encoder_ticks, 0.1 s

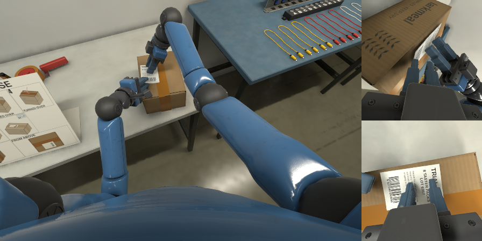R joints -23 59 49 28 -101 -72, 651 136 912, -9 46 -88, 98 20 0, 28. L joints 0 -2 134 20 -69 86, 556 147 926, 85 -31 -42, 46 5 89, 14. Torso joints 537. Base. Head 0 61. Camera 94 0 1444, 48 0 -88, 0 -100 0
1789,2717,2610,2369,902,1231,28,2052,2027,3567,2275,1259,3022,14,537,0,0,2048,2048,2746

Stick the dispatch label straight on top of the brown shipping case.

1789,2718,2607,2368,903,1230,28,2078,2039,3619,2283,1157,3031,33,537,0,0,2048,2050,2746
